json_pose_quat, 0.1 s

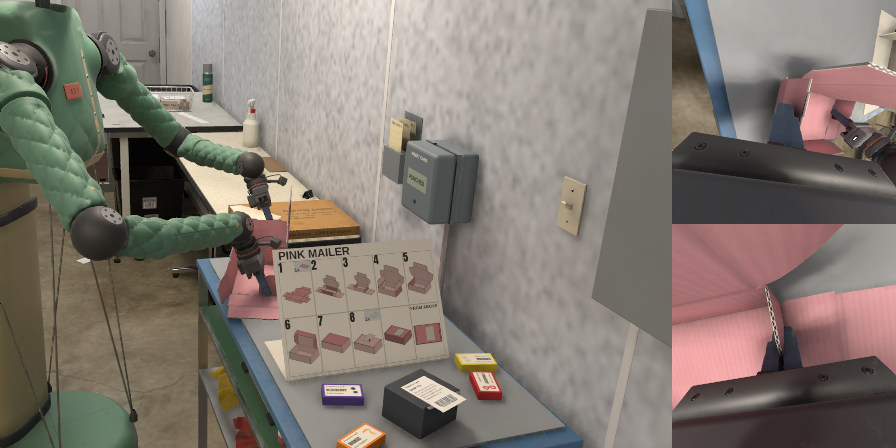R 717 -50 26, 41 9 -91, 21 -98 0, 3. L 660 230 122, 45 -39 -80, 16 -85 50, 0. Base. Camera 1149 -1908 893, -12 94 -33, 99 15 6
{"right": {"position": [0.717, -0.050, 0.026], "rotation": [0.022, -0.972, -0.104, -0.211], "gripper": 0.003}, "left": {"position": [0.660, 0.230, 0.122], "rotation": [0.237, 0.939, 0.137, 0.206], "gripper": 0.000}, "base": [0.000, 0.000, 0.000]}

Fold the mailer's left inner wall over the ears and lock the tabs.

{"right": {"position": [0.717, -0.050, 0.019], "rotation": [0.024, -0.972, -0.110, -0.208], "gripper": 0.000}, "left": {"position": [0.662, 0.222, 0.108], "rotation": [0.222, 0.938, 0.139, 0.228], "gripper": 0.040}}
